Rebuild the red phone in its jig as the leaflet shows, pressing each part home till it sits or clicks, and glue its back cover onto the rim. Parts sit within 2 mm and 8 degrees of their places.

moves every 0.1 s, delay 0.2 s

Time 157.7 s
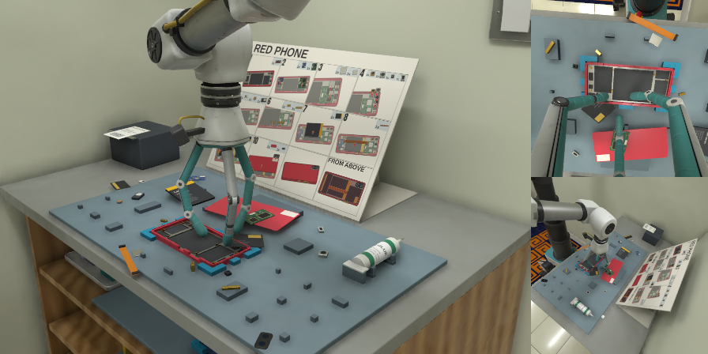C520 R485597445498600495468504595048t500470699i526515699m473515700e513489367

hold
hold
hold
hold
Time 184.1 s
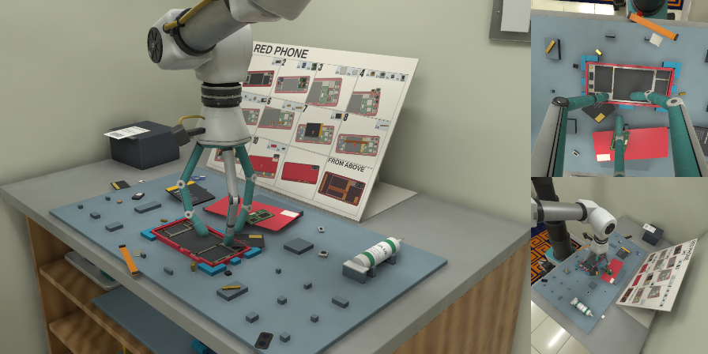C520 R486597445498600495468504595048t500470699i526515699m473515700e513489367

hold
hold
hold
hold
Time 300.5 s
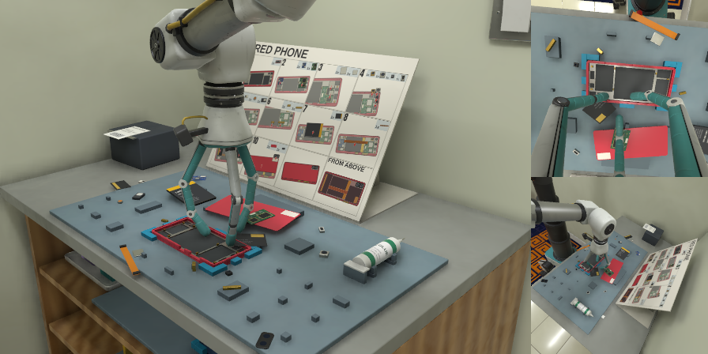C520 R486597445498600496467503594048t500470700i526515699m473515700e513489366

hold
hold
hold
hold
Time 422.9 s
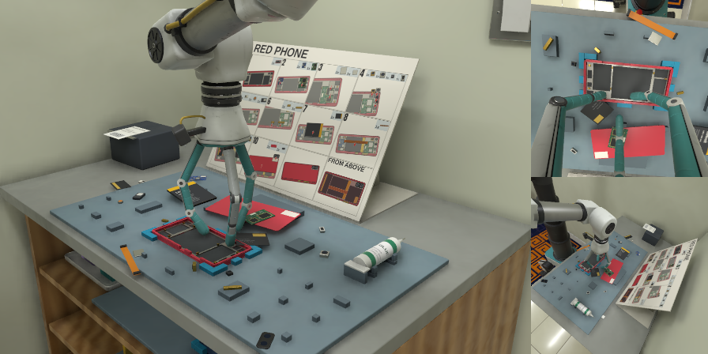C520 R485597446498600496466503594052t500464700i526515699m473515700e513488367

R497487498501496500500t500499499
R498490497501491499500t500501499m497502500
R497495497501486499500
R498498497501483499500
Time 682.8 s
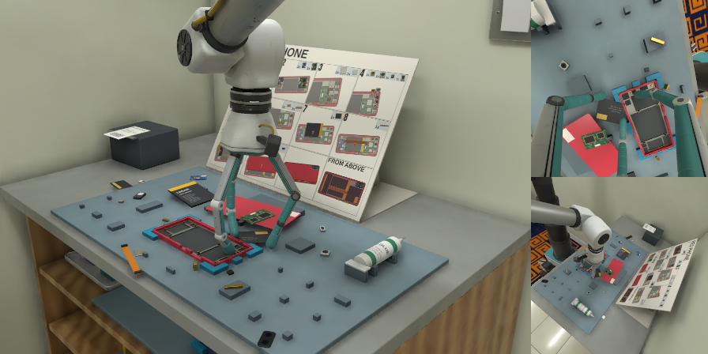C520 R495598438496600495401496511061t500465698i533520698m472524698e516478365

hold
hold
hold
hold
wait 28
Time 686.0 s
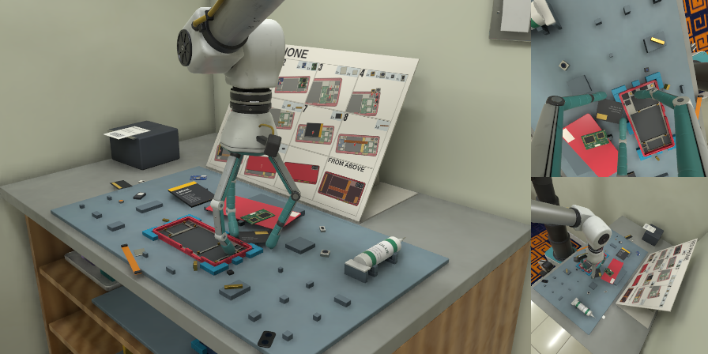C520 R495598438496600495401496511061t500465698i533520698m472524698e516478365

hold
hold
hold
hold
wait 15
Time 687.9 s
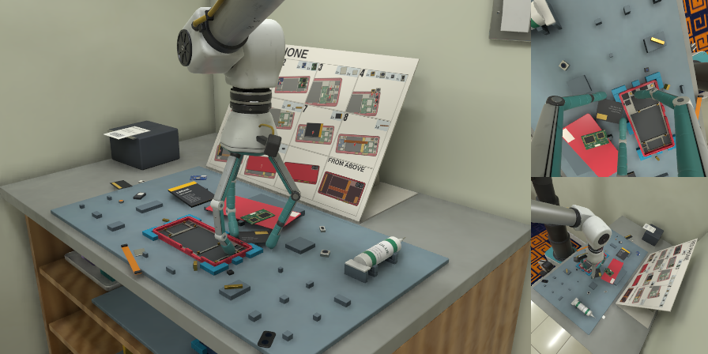C520 R495598438496600495401496511061t500465698i533520698m472524698e516478365

hold
hold
hold
hold
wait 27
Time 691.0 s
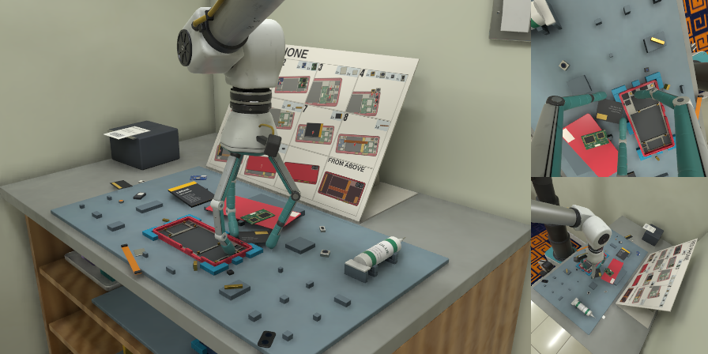C520 R495598438496600495401496511061t500465698i533520698m472524698e516478365

hold
hold
hold
hold
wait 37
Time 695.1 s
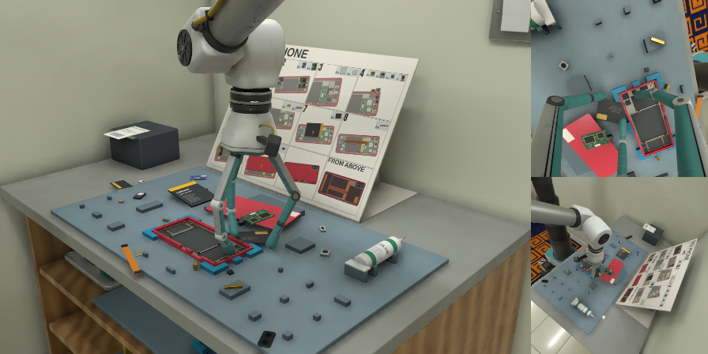C520 R495598438496600495401496511061t500465698i533520698m472524698e516478365

hold
hold
hold
hold
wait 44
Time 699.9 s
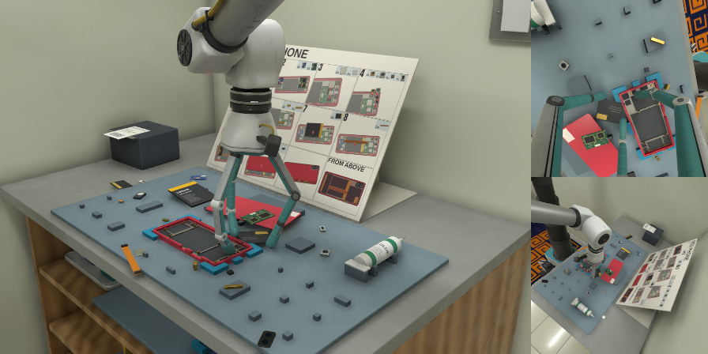C520 R495598438496600495401496511061t500465698i533520698m472524698e516478365

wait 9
R501510502
R502509503
R502508503
hold
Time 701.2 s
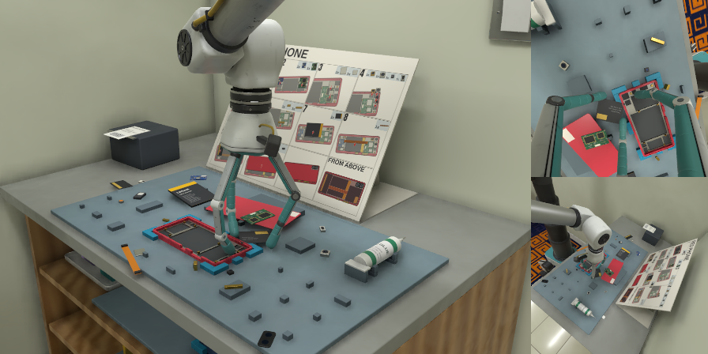C520 R495598438496600495401496511061t500465698i533520698m472524698e516478365

R502507503
R502507503
hold
R502508503
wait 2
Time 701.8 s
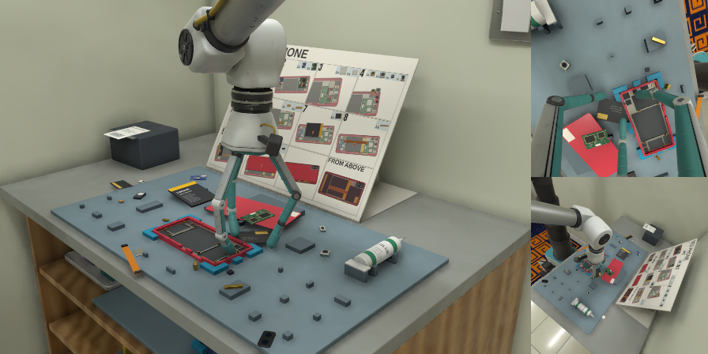C520 R496598438496600494401496511062t500465698i534521698m472524698e516478365

hold
hold
hold
hold
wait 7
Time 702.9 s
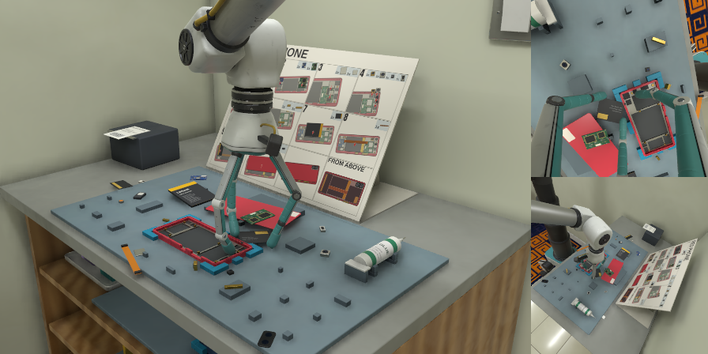C520 R496598438496600494401496511062t500465698i534521698m472524698e516478365

hold
hold
hold
hold
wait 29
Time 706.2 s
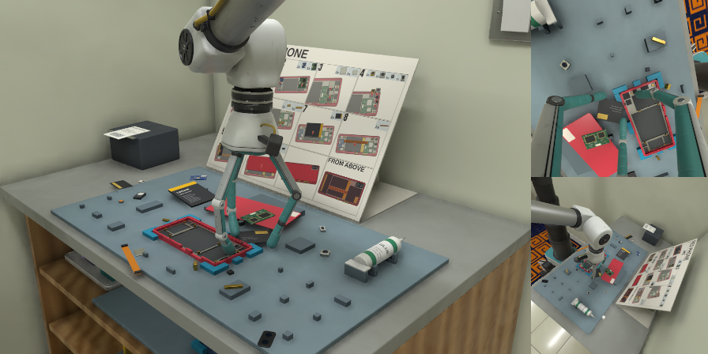C520 R496598438496600494401496511062t500465698i534521698m472524698e516478365

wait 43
R502507503
hold
R503507504
hold
hold
R503507505
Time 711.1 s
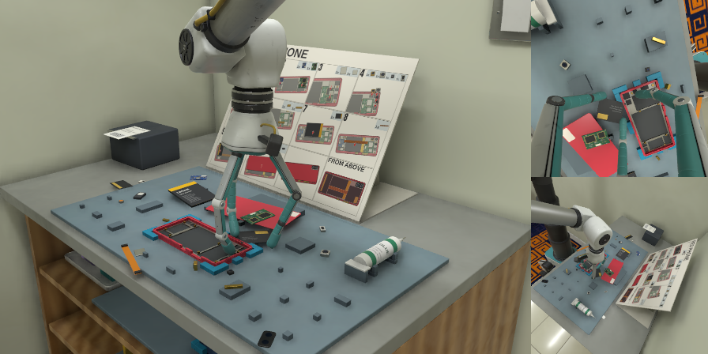C520 R496598438495600494401496511062t500465698i534521698m473525698e516478365

hold
hold
hold
hold
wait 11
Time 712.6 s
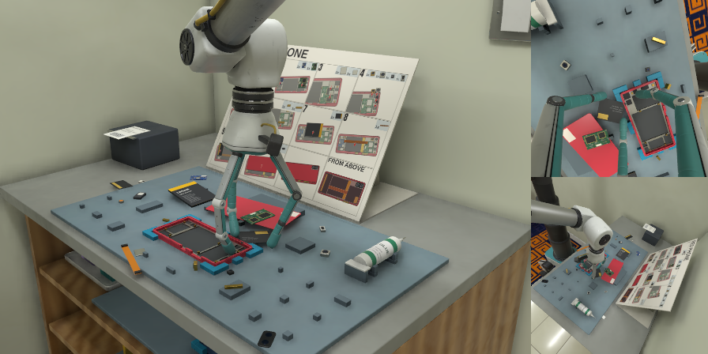C520 R496598439495600494401496511062t500465698i535521698m473525698e516478365

hold
hold
hold
hold
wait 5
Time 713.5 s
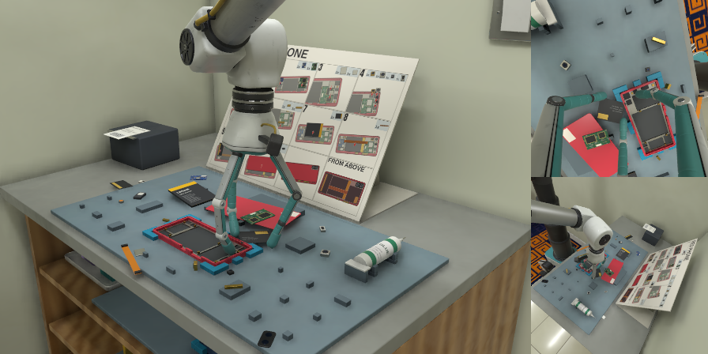C520 R496598439495600494401496511062t500465698i535521698m473525698e516478365

hold
hold
hold
hold
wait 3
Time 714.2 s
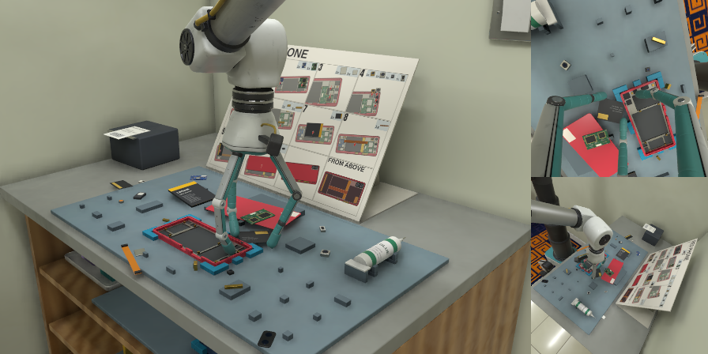C520 R496598439495600494401496511062t500465698i535521698m473525698e516478365

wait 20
R504507504
hold
R505507503
hold
R505507502
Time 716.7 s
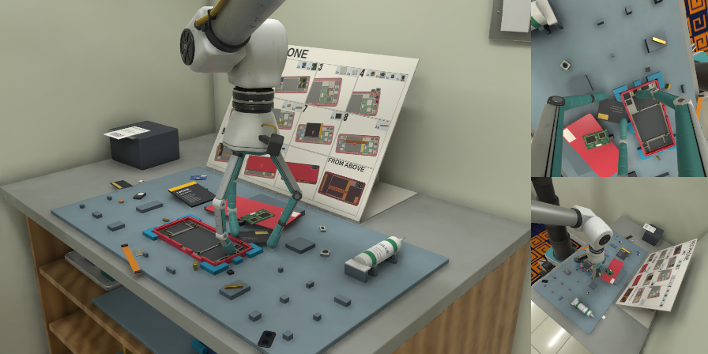C520 R496598439495600494401496511062t500466698i535522698m473526698e516478365

R505507502
hold
hold
hold
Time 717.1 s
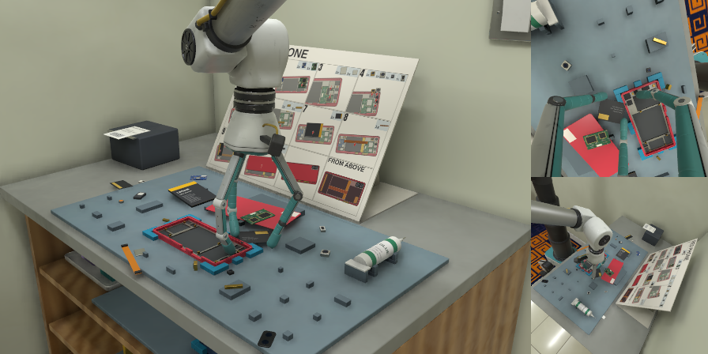C520 R496598438495600494401496511062t500467698i534523698m472527698e516478365

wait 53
R503507503
hold
R502507503
R502507504
R501507504
hold
R501507505
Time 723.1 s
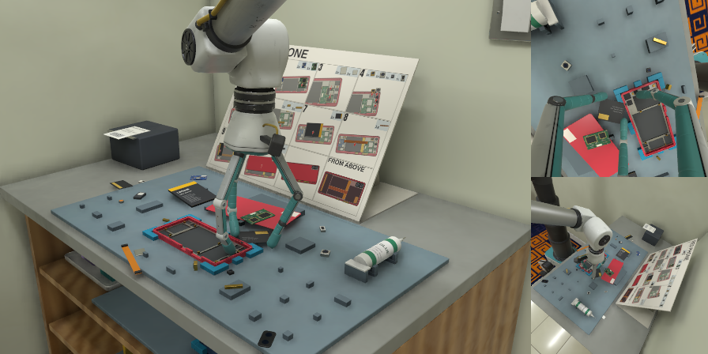C520 R496598438495600494401496511062t500467698i534522698m473526698e516478365

R500507505
hold
R500507506
R500507506
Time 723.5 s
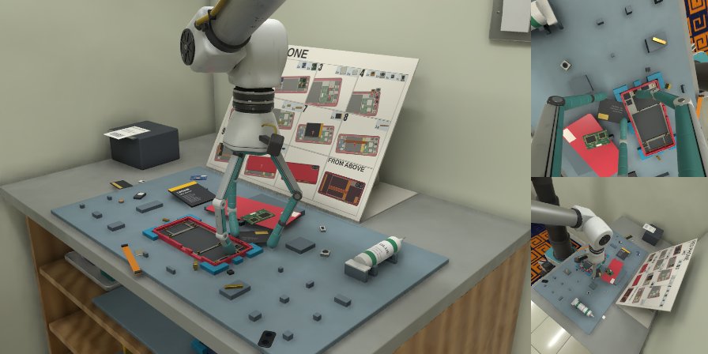C520 R496598439495600494401496511062t500466698i535521698m473525698e516478365

hold
hold
hold
hold
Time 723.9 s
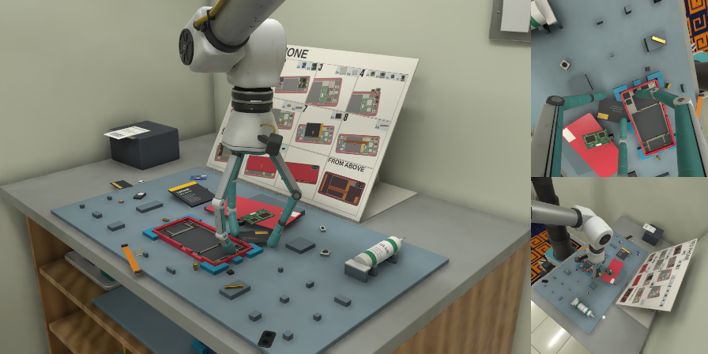C520 R496598439496600494401496511062t500464698i535520698m473525698e516478365

hold
hold
hold
hold
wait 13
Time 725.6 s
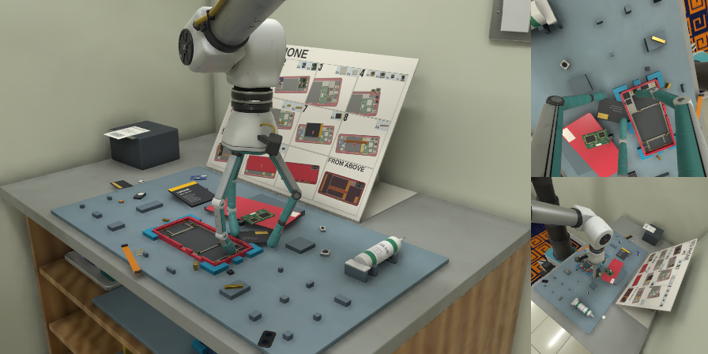C520 R496598439496600494401496511062t500464698i535520698m473524698e516478366

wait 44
R501507505501499499500
R501507504
R501507504501499498500
R502507503501499498500
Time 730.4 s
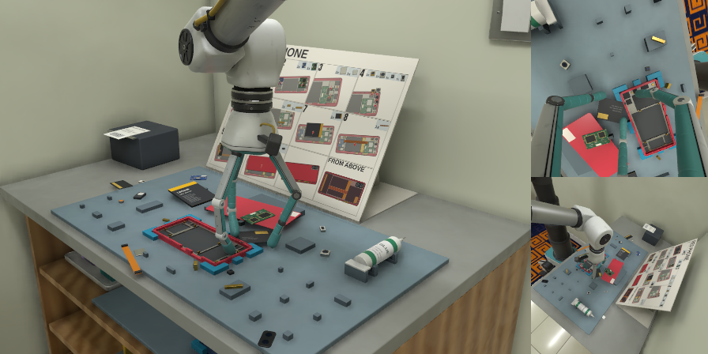C520 R496598439496600494401497511062t500464698i535520698m473524698e516478366

R502507503501499497500
hold
hold
R503506502501500498500
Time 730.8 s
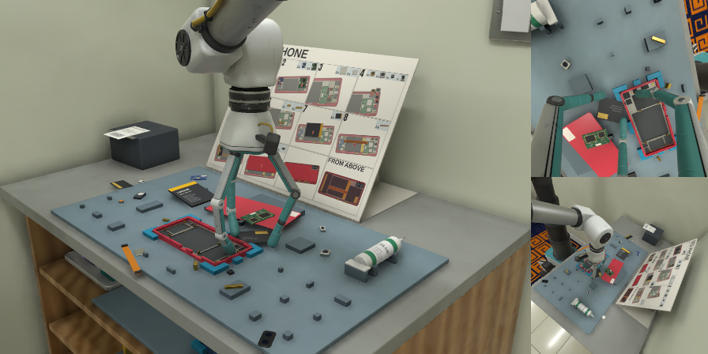C520 R496598439497600494401498511063t500463699i536520698m474524698e516478366

hold
hold
hold
hold
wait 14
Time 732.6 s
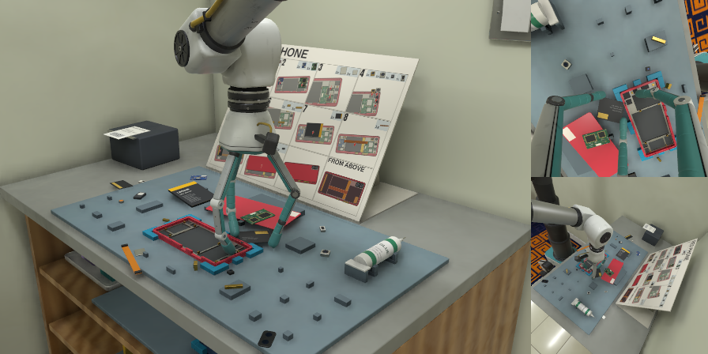C520 R496598439498600494401499511064t500463699i535520698m474525698e516478366

hold
hold
hold
hold
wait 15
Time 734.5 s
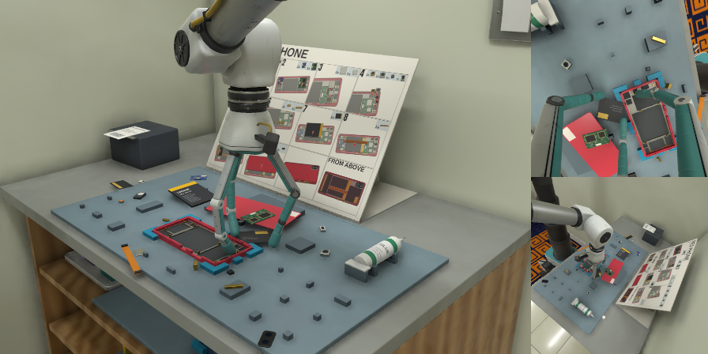C520 R496598439498600494401499511064t500463699i535521698m474525698e516478366

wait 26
R503506502502500499500
hold
R503506502503500500500
R503506502503500501500
R503506502503500501500
R503507502503500502500
